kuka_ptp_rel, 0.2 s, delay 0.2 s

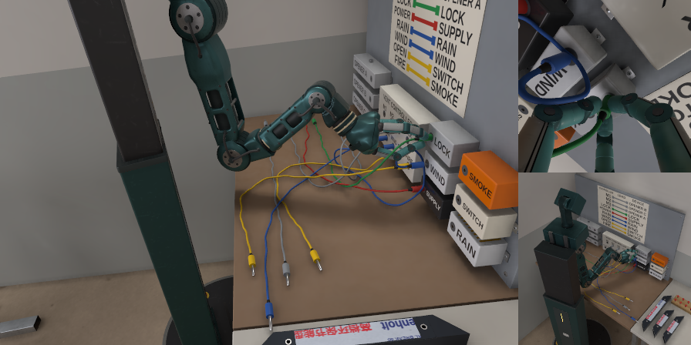R joints 32 0 131 -10 -87 -15, 480 -262 198, 86 -49 -13, 26 21 94, 9, tips 0 -12 152, 11 7 152, -11 6 152. Torso joints 677. Base. Camera -56 -872 605, 21 83 -52, 94 -31 -11

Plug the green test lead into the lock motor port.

PTP_REL {A1 0.03, A2 -0.09, A3 0.17, A4 0.03, A5 -0.03, A6 -0.02}
GRIP(22.5)
SET_thumb({thumb_x 0.0, thumb_y -17.4, thumb_z 5.0})
SET_index({index_x 19.2, index_y 11.1, index_z 8.0})
SET_middle({middle_x -19.3, middle_y 10.2, middle_z 8.0})
